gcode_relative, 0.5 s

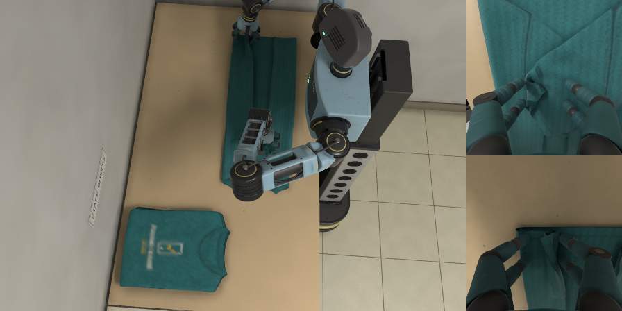R 354 -401 31, 9 0 -100, -100 2 -9, 44, tips 19 -30 131, 19 30 131, -19 30 131, -19 -30 131. L 251 89 39, -16 0 -99, 99 -2 -16, 59, tips 19 38 131, 19 -38 131, -19 -37 131, -19 38 131. Base. Camera 342 811 1651, 1 -38 -92, -100 -7 1

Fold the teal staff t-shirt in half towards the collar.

T1 G91 G1 X-0.9 Y0.5 Z-1.0 A0.3 B4.2 C0.0 S43.7
T2 G91 G1 X-4.1 Y1.1 Z1.7 A0.0 B3.0 C0.0 S56.1
T2 M100 (thumb) 0.0 -1.3 0.0
T2 M100 (index) 0.0 2.5 0.0
T2 M100 (middle) 0.0 2.5 0.0
T2 M100 (ring) 0.0 -2.5 0.0
